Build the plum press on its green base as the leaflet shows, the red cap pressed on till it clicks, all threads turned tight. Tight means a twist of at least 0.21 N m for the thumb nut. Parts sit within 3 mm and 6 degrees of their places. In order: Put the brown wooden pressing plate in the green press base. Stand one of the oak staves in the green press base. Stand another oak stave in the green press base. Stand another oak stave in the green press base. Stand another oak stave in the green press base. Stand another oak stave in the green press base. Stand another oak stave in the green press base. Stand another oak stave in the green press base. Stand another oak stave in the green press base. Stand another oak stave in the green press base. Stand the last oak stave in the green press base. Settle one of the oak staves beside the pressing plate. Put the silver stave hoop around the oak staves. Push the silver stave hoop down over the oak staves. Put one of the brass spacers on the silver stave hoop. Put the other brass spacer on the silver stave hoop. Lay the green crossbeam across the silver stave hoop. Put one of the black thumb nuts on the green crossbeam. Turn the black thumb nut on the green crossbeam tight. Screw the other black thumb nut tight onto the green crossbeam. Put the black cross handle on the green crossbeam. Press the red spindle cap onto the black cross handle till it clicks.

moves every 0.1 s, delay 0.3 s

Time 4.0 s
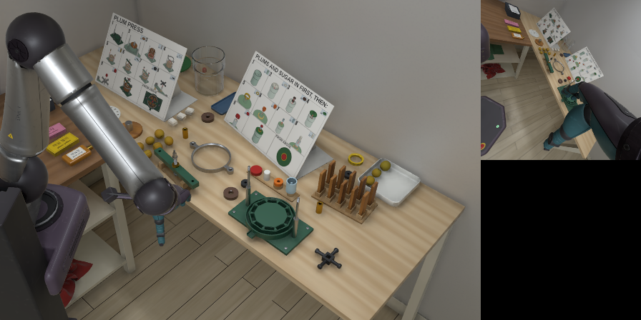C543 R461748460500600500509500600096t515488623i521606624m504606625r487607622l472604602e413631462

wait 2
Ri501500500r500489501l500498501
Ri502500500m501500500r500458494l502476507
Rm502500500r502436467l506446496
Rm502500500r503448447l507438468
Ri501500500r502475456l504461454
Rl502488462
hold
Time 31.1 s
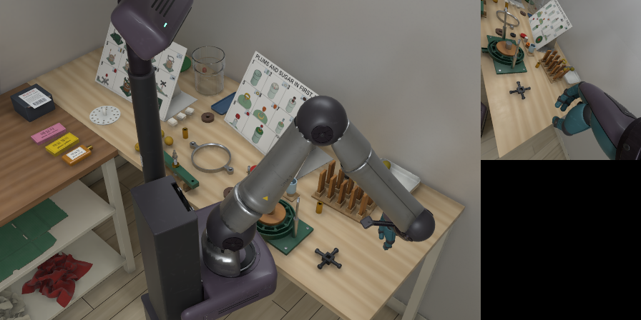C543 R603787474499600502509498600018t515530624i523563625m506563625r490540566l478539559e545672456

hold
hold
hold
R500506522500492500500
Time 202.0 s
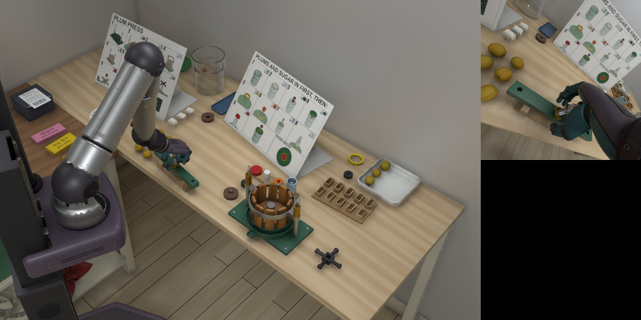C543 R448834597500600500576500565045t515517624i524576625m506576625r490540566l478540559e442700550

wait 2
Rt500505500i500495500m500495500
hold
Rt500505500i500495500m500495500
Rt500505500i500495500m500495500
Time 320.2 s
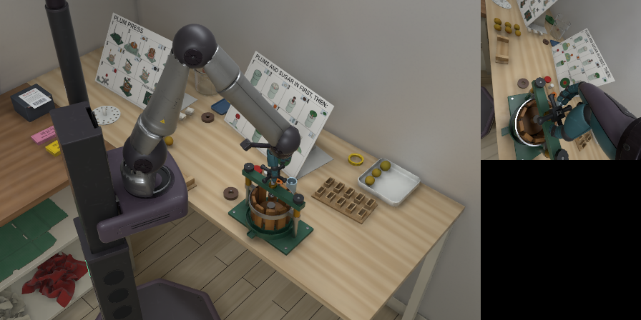C543 R529785545501600496497504600052t515513625i524580625m507581625r490541564l478539559e474667519

R478450527
R485467518
hold
hold
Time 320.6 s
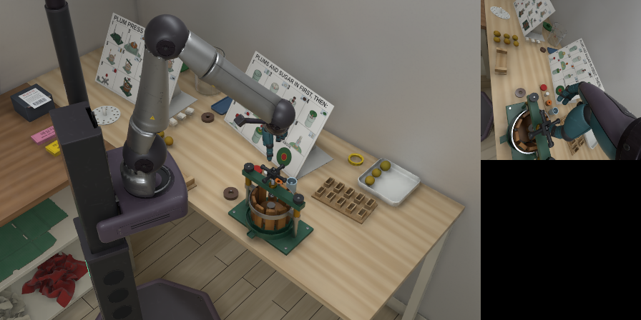C543 R523768552501600496497504600052t515513625i524580625m507581625r490541566l479539560e458662520

hold
hold
hold
R499500500
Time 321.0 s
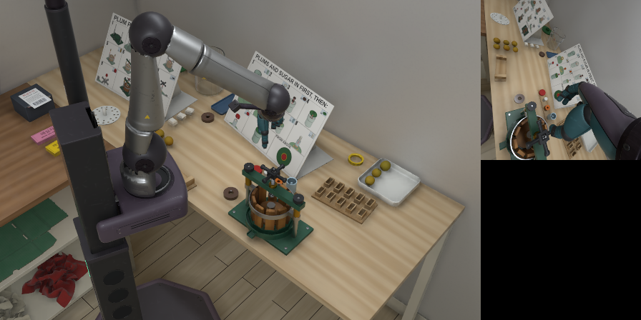C543 R521764555501600496497504600052t515513625i524580625m507581625r490541566l479539560e454661520

R498500500499501501500
R495501501498501503500
R493502503497502505500
R491504504495502507500
R489505505494503508500
R487505506492504510500
R484506507490505511500
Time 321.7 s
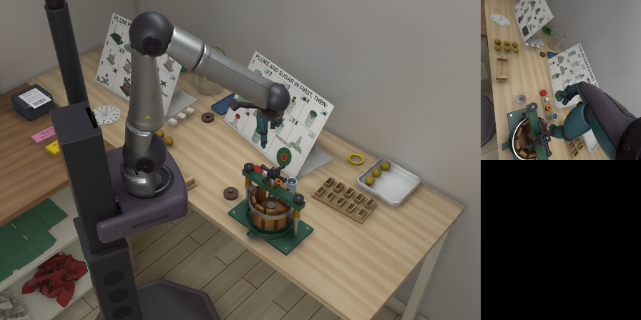C543 R520764555498600494498506600052t515513625i524580625m507581625r490541566l479539560e454661520

R483506508488506511500
R482507509487507512500e507501501
R481507509485508511500e508501501
R482506508483510511500e509501502
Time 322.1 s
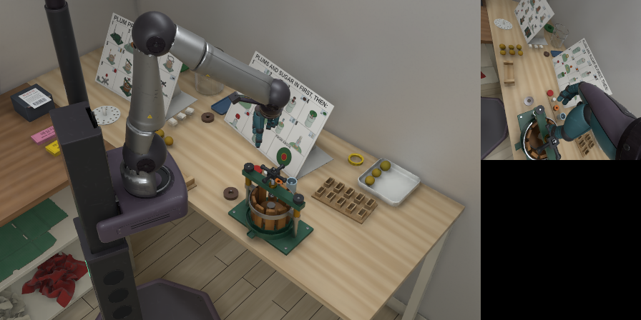C543 R515766557486598485502515599052t515513625i524580625m507581625r490541566l479539560e456662521

R482506509482511509500e508502504
R483506510480512508500e509502505
R483506511479513506500e509503505
R485505511478514504500e510503506
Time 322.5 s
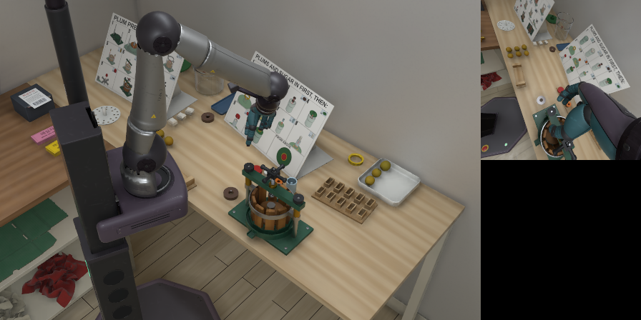C543 R509768559473592471508532594052t515513625i524580625m507581625r490541566l479539560e458662522

R487504512478515501500e509503506
R489504514478516497500e510502507
R491504515479517494500e510502507
R492504517481518491500e509503507
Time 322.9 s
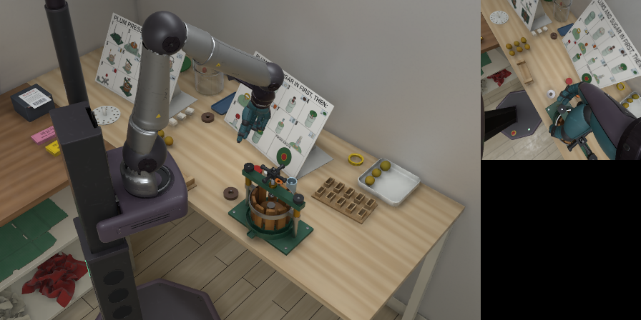C543 R504770562462581456517553583052t515513625i524580625m507581625r490541566l479539560e461663524

R494503519483519488500e509503508
R496503522485519485500e509504508
R498502525487519483500e509504509
R500501527490519481500e510504510
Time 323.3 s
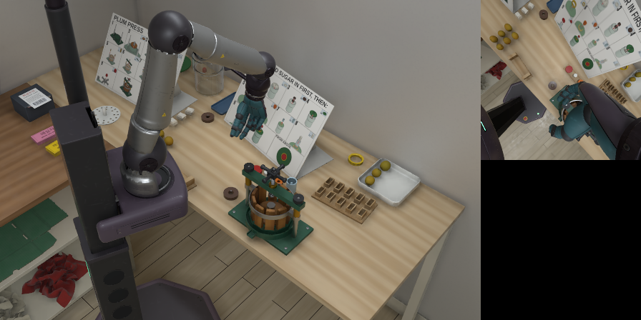C543 R501771567457572446535569564052t515513625i524580625m507581625r490541566l479539560e464664526

R501500529493519479500e509504510
R501499531496518478500e508504509
R501498533500518478500e508504509
R501497535503517478500e507504509
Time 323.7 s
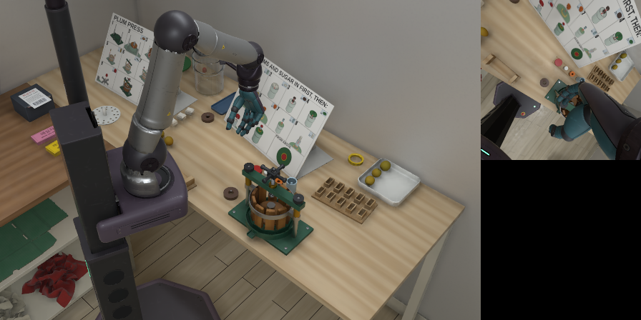C543 R500772574458572444555569547052t515513625i524580625m507581625r490541566l479539560e467665528

R501495537506517478500e507504509
R500494537508516479500e507504509
R499493537510515481500e506504509
R499492536512513482500e505503508
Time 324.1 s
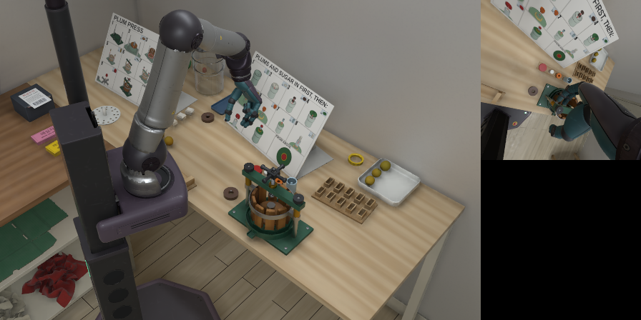C543 R501772586467581451580552531052t515513625i524580625m507581625r490541566l479539560e470666532

R498491535513512484500e505503508
R497490533513511486500e504503507
R496490531513510488500e504503507
R495490528513508489500e503503506
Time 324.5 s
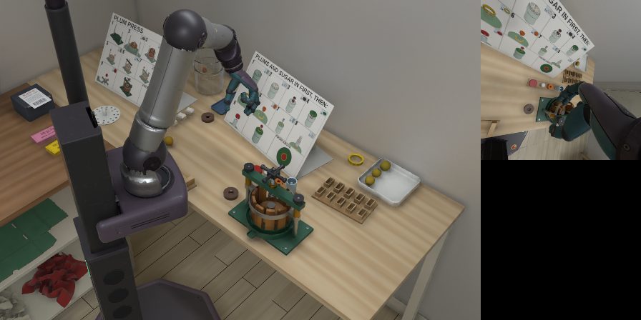C543 R502770598478591464593531521052t515513625i524580625m507581625r490541566l479539560e471667535

R495491524512507491500e503502505
R496492520510506492500e502502504
R497493516509505494500e502502504
R497494513507504496500
